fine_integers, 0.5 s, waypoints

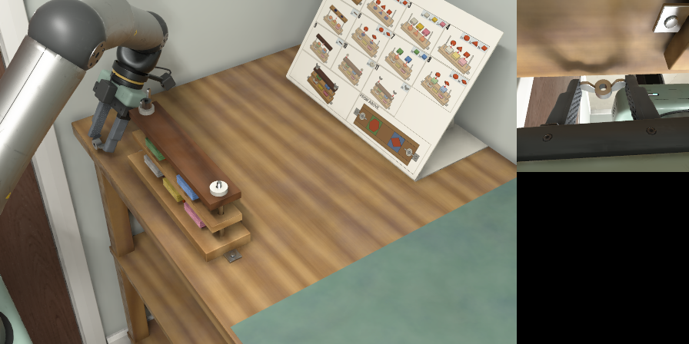R 405 282 850, -55 -6 -83, 11 -99 0, 49. Camera 90 -766 1662, 41 64 -65, 84 -54 0
40465,28246,85012,29717,1610,-8999,4875

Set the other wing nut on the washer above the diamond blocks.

38345,28991,91552,30904,-712,-5938,3887
